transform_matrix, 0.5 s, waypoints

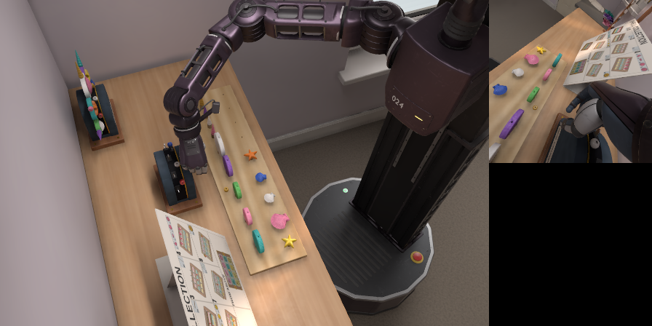R 515 -286 154, -18 -14 -97, 47 86 -22, 5, tips 13 26 103, 13 52 104, 5 37 62, -8 34 55, -18 33 50. Base. Camera 863 303 1215, -34 -42 -84, -77 64 0
matrix: -0.866 0.466 -0.183 0.515 0.492 0.858 -0.145 -0.286 0.090 -0.215 -0.972 0.154; gripper: 0.005; thumb: 0.013 0.026 0.103; index: 0.013 0.052 0.104; middle: 0.005 0.037 0.062; ring: -0.008 0.034 0.055; little: -0.018 0.033 0.050
base: 0.000 0.000 0.000

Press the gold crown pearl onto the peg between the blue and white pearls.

matrix: -0.804 0.565 -0.187 0.472 0.555 0.825 0.108 -0.254 0.215 -0.017 -0.976 0.097; gripper: 0.011; thumb: 0.012 0.022 0.105; index: 0.013 0.056 0.106
